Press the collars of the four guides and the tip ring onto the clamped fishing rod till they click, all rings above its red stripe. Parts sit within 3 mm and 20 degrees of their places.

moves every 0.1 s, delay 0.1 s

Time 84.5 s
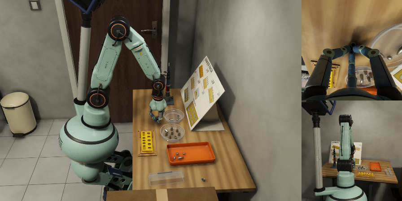C534 R513741554500600500598500478007t500488646i510506646m491505645e464607556

R500478500i489494494m510494494
R500486500
R500495500
hold
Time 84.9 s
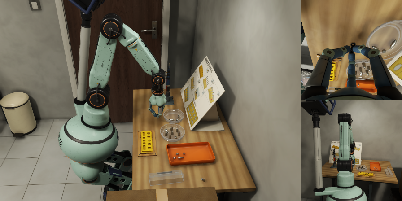C534 R513734554500600500598500478007t500488646i510506646m490505645e457604555

hold
R501491503500496500500
R502480507500492500500
R503469514500486500500
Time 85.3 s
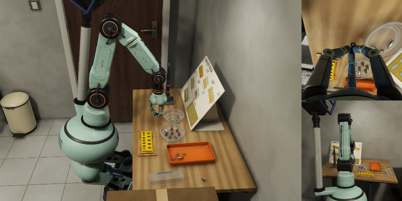C534 R514731555500600500598500482007t500488646i510506646m490505645e455604555

R505462520500481500500
R506458525500478500500
R507457527500476500500
R508456529500473501500
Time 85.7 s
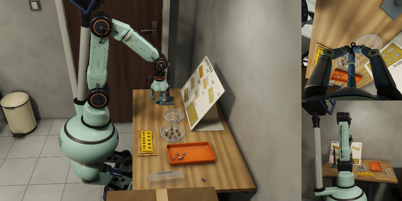C534 R516714564501600500599499511007t500488646i510506646m490505645e445602554

R508456529500472501500
R508458529500472501500
R508458530501472500500
R509458531501472500500
